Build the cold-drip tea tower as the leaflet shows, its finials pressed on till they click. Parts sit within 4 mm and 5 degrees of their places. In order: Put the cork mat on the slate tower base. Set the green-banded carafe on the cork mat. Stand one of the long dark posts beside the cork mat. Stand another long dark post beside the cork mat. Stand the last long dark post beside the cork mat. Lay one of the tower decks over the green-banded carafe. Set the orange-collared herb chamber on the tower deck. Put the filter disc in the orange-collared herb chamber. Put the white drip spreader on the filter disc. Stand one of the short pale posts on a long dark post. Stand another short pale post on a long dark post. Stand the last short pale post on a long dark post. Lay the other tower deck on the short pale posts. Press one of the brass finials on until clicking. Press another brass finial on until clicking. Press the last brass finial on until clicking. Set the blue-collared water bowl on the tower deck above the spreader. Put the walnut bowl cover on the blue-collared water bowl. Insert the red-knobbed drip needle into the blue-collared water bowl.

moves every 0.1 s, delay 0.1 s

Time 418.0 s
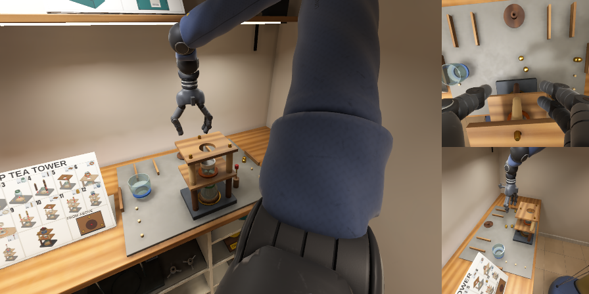C531 R473596442500600500594500534081t500447676i515551678m485551678e557461383 E438532

R517548504501500500500
R513549502
R510550500
R507550499
R506548499
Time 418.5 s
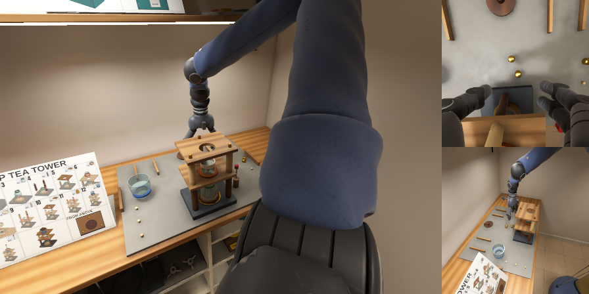C531 R481623445500600500594500534081t500447676i515551678m485551678e559475393 E438532

R504541499
R502532499
R501522499
R500515498
R500506498
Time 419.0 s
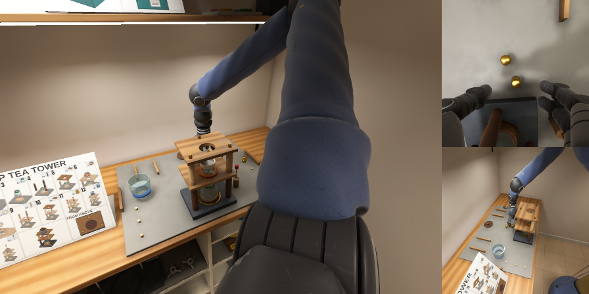C531 R483645445501600500594499534081t500447676i515551678m485551678e557488402 E438532

R500500499
hold
hold
R500503499t500509500i500491500m500492500
R499509499t500512500i500488500m500488500
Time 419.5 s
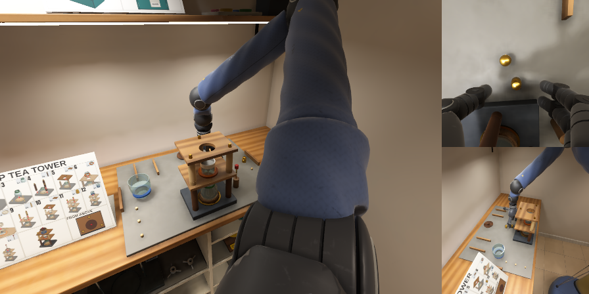C531 R483647445500600500594499534081t500447676i515551678m485551678e557490403 E438532

R499512499t500512500i500488500m500488500
R500511499t500512500i500488500m500488500
R501510499500500500500t500512500i500488500m500488500
R501509499t500512500i500488500m500488500
R500507499t500512500i500488500m500488500
